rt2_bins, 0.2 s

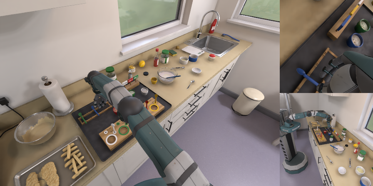R 602 439 69, -35 49 -80, 47 -65 -60, 13, tips 15 33 124, 24 61 126, 7 61 126. Base. Head -2 44. Camera 21 170 752, 71 -2 -70, -3 -100 0

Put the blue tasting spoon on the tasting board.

0 132 132 118 128 128 128 219 128 128 128 128 128 128 128 128 128 128 128 128 128 128
